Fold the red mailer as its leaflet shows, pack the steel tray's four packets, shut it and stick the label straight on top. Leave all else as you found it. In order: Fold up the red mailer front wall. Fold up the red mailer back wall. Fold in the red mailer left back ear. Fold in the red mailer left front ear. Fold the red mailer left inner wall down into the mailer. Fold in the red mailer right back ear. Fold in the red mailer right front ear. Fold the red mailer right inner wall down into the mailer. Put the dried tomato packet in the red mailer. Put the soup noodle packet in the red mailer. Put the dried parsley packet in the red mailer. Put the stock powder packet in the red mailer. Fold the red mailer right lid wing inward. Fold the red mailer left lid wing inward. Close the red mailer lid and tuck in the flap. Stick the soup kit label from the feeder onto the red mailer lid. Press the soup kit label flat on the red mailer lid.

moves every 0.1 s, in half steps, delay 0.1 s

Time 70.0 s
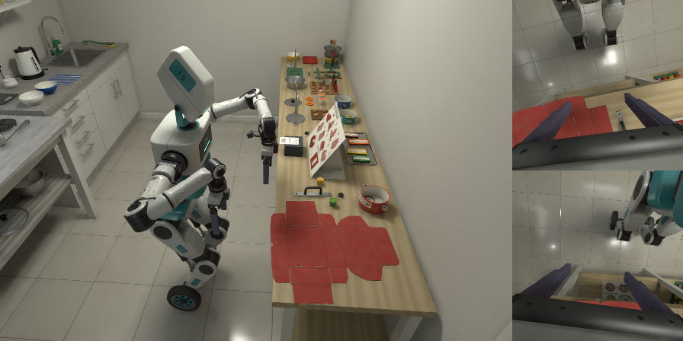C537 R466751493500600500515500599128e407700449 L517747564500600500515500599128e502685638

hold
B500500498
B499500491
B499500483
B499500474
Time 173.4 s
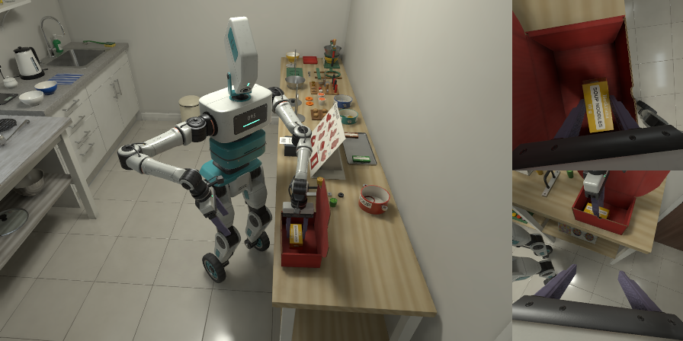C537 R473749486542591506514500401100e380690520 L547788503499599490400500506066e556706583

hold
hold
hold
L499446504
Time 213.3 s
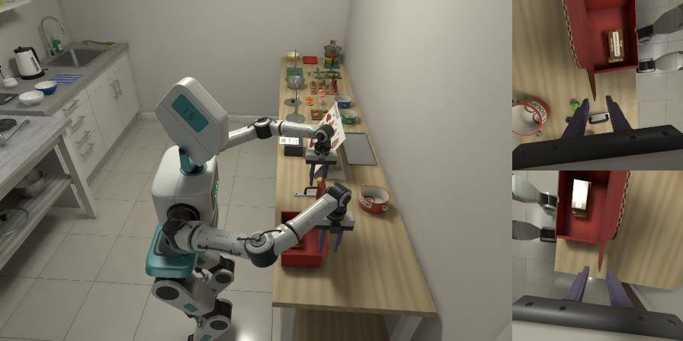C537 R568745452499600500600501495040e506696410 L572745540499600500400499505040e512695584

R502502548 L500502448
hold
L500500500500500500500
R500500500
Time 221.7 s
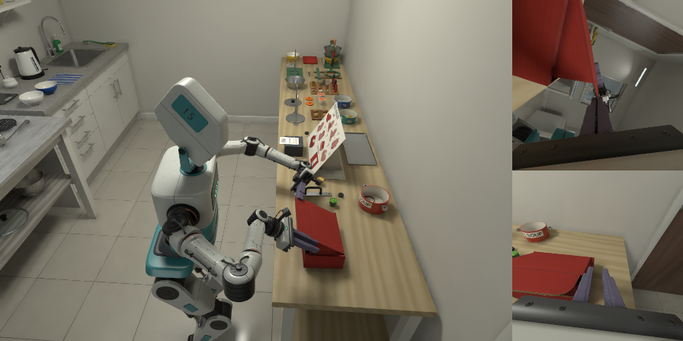C537 R565752462581558504499509400022e491699389 L549748519479491403550413497002e495738612

R580500594507486517540e559484572
R576520604507488515540e564498586
R570544602506490512539
R564564596504492508500
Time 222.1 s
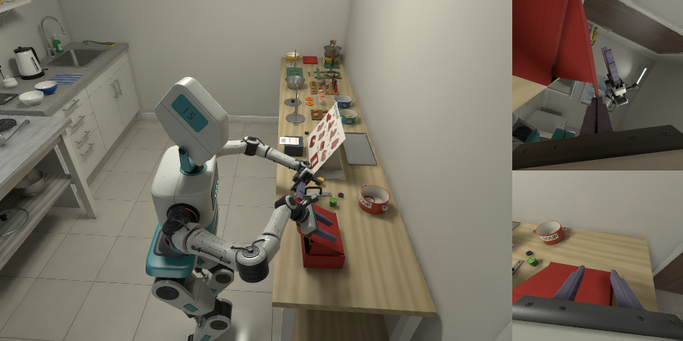C537 R580752479573567514507514401062e501697401 L549748519479491403550413497002e495738612

R561574593505492506500
R558578591504494505500
R556578582503496507500e530544595
R547570565501496506500
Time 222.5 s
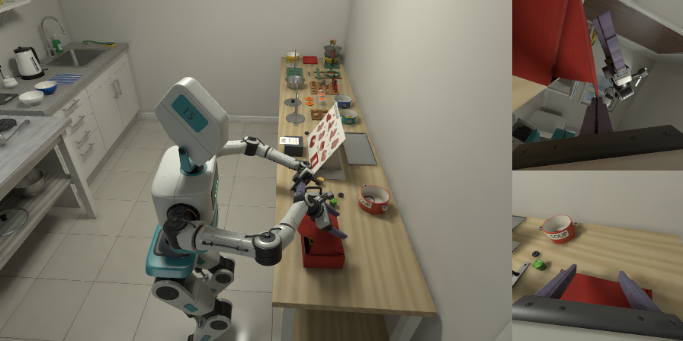C537 R596768501567571521511518402100e514708426 L549748519479491403550413497002e495738612

R526554539500498503500
R509536519
R500518507500500500500
R498508503
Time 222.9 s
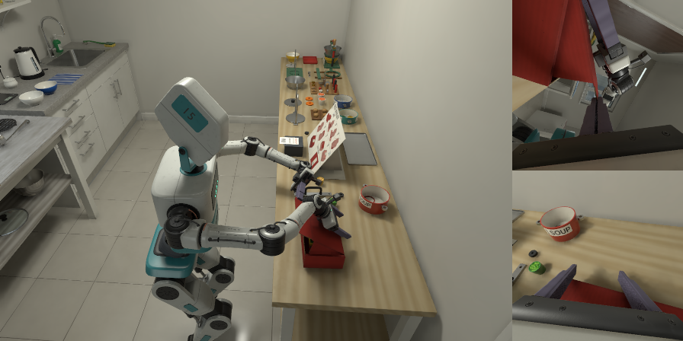C537 R602777508565573522512519403100e515713434 L549748519478491403550413497002e495738612

hold
hold
L497512500498500469500
L492526501497500439500
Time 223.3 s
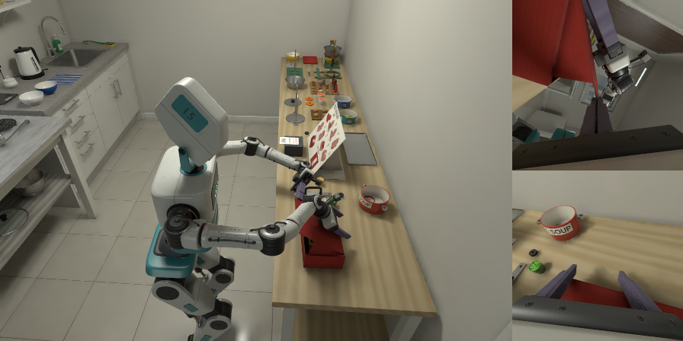C537 R601778509564573522512519403100e515713434 L549748519478491403550413497002e495738612

L494530501497500426500e500504497
L497532500497500426500e498504499
L503530500496500423500e498506499
L508530499496498423500e498508499
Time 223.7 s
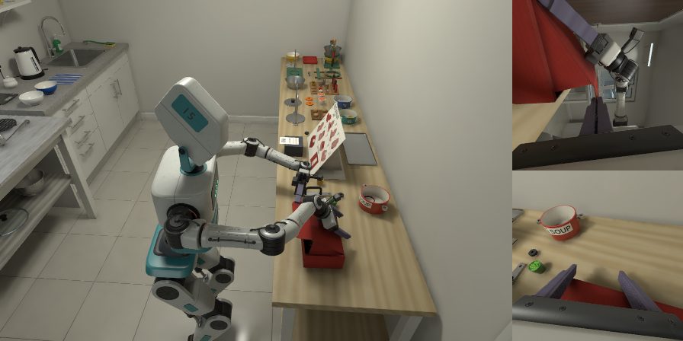C537 R601778509565573522512519403100e515713434 L547754519475500403503400500002e495739611

L513528499496498423500
R499504502 L518528498496498423500
L521526498496498423500
L526522499496498423500
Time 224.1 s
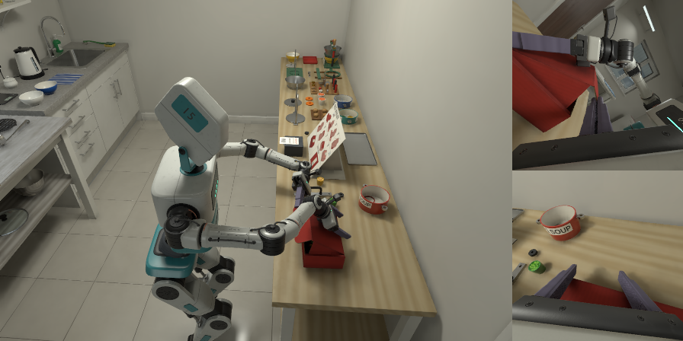C537 R601778509565573522512519403100e515713434 L550762519479511403443418503002e494742610

L528518498495498425500
L530514497496500430500
L521506498497498456500
L508500499497498483500
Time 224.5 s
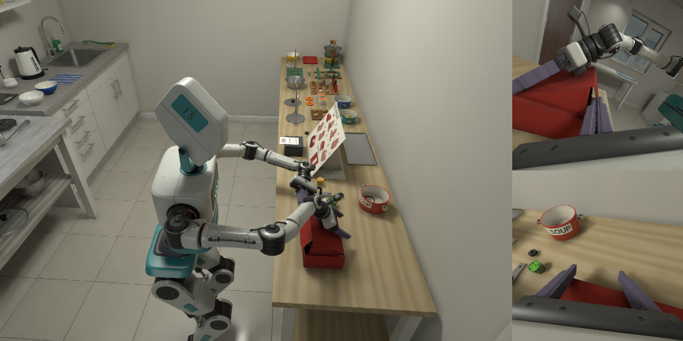C537 R602778509564573522512519403100e515713434 L555766519486518403410456505002e494744610

L504498498
L501496498498500503500
L491492499500498527500
L483484500502498556528
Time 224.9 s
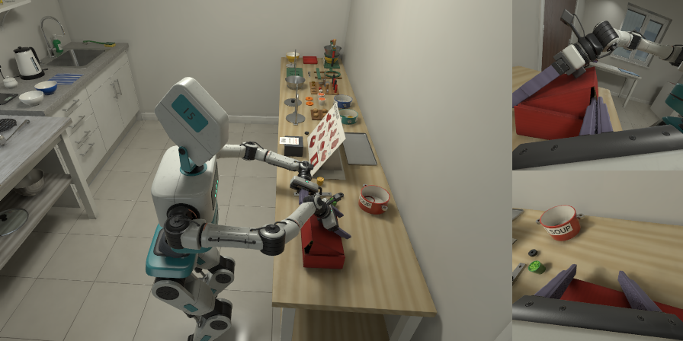C537 R602778509564573522512519403100e515713434 L555766519486518403409458505002e494744609

L478478499501500570500
L480474500500500572500e505484504
L483474500501498567500
L487478508504500560500
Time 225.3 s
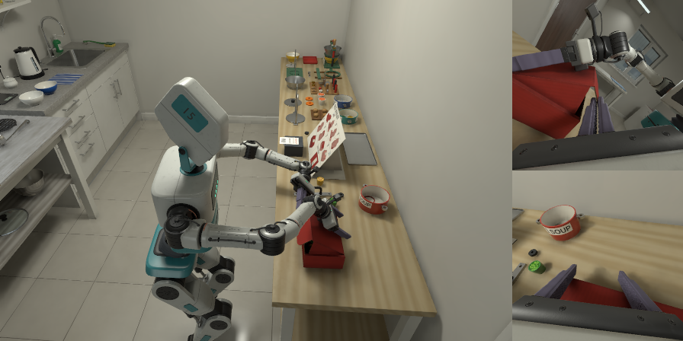C537 R601778509564573522512519403100e515713434 L550761519479511403443418503026e495741611

L492484541502500541500
L499488570503498520470
L497478555517492493500
L494464518534486473500
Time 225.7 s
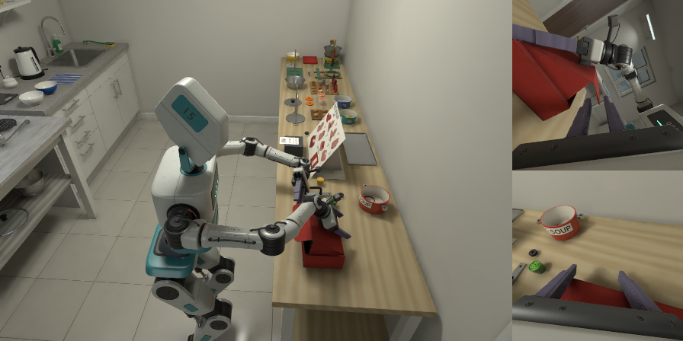C537 R601778509564573522512519403100e515713434 L549758527478508403466406500030e493739614

L492460494543482464500
L492466487544482463500
L491478474544482463500
L492488460542480462500
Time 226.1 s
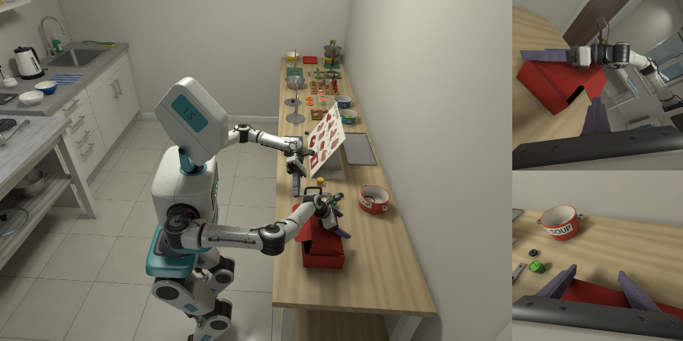C537 R601778509565573522512519403100e515713434 L547750528499543410445425465000e483722627

L492492450544482463500
L490494449545484466500
L493500448545482466500
L497506449546482464500
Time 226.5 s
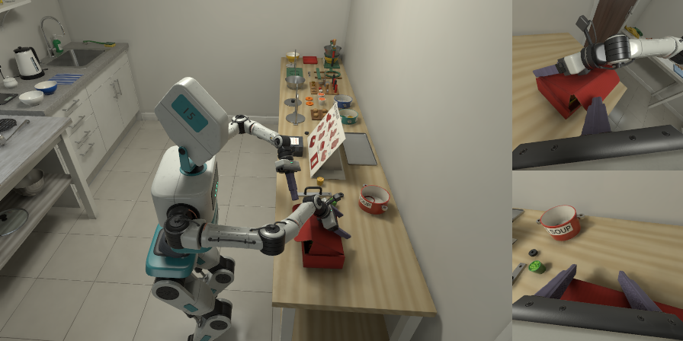C537 R601778509565573522512519403100e515713434 L545748517525567430434459437000e488710625

L503510448546482464500
L507512453540482465500
L508506471524488478500
hold
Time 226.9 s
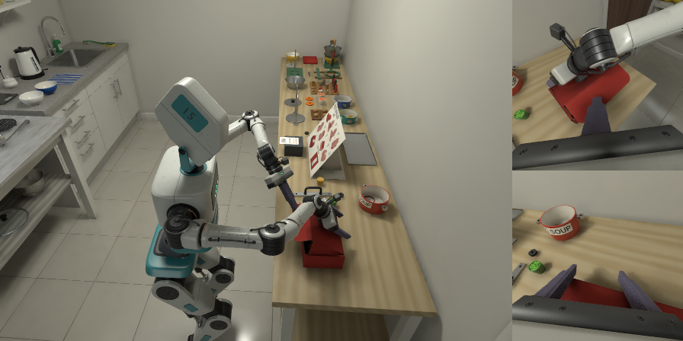C537 R601778509565573522512519403100e515713434 L545750506551574457437498422000e502700609

L503500502500498500500
hold
L500502500500500500500
hold
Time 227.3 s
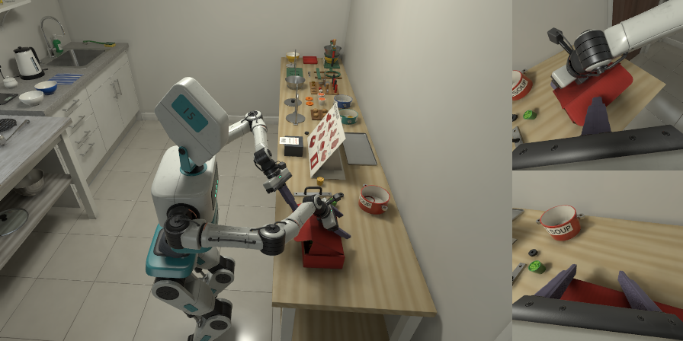C537 R601778509565573522512519403100e515713434 L546750506553574459439500421000e502700608

L500500500
hold
L500504500
L496526499e502510501
L494550501e503518500
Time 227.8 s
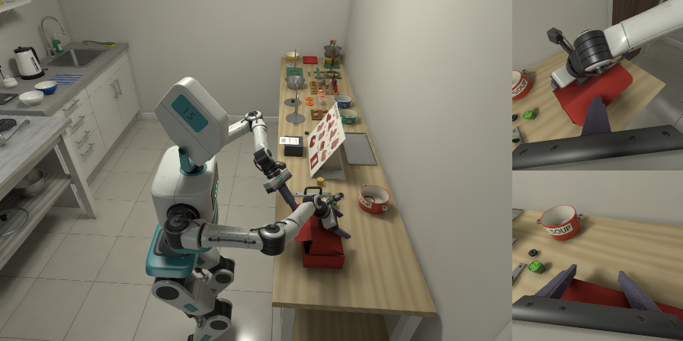C537 R601778509565573522512519403100e515713434 L545751506553574459438500421000e502701608

L501550498
L511538498
L520530500
L526528501
